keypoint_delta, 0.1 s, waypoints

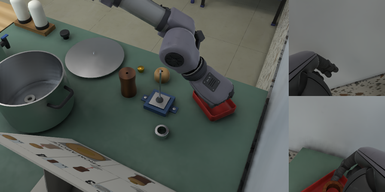R 192 593 482, 17 93 32, 81 5 -59, 20, tips 15 21 124, 22 67 125, 5 45 63, -12 43 56, -28 41 51. L 339 440 751, 0 100 0, -99 0 15, 96, tips 15 12 123, 26 -105 124, 5 -106 125, -16 -106 122, -40 -102 103. Base. Camera 644, -2 78 63, 100 2 0

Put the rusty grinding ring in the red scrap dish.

R500523500512501491488499509t503518496i499483494m500500500r500500500l500500500 L500500500 B500500500
